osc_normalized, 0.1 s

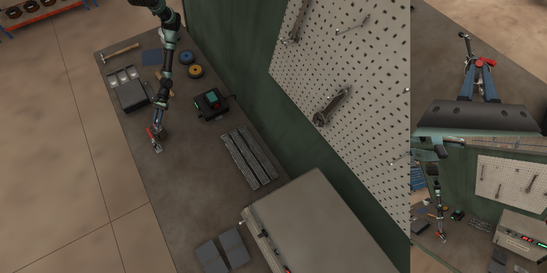R 187 -185 132, 50 -63 -60, -78 -62 0, 16. Camera 862 -130 1200, -40 13 -91, 45 89 -7

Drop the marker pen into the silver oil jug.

[0.000, 0.000, 0.000, 0.000, 0.000, 0.000, 0.01]
